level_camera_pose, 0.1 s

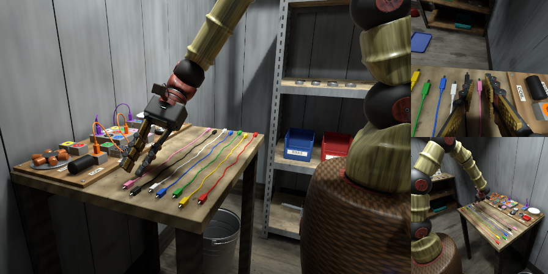R -162 260 581, -43 69 -58, -89 -23 39, 25. Base. Camera 310, 0 31 95, 100 0 0
R459565395457569442411477539025 B500500500

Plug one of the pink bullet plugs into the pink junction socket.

R459566395
